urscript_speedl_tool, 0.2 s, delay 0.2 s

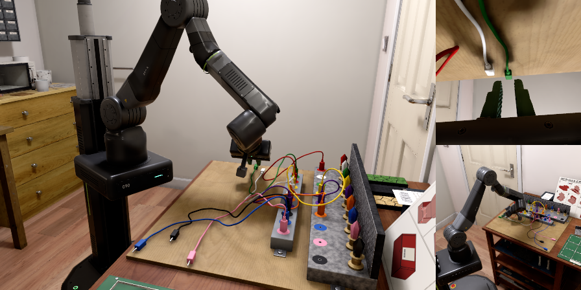R 114 357 973, 20 64 74, -96 0 27, 17. Camera 407, 0 30 95, 100 0 0

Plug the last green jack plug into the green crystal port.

speedl(in_tool([-0.005, 0.004, 0.052, 0.00, 0.00, 0.00]), a=5)
rq_move(217)
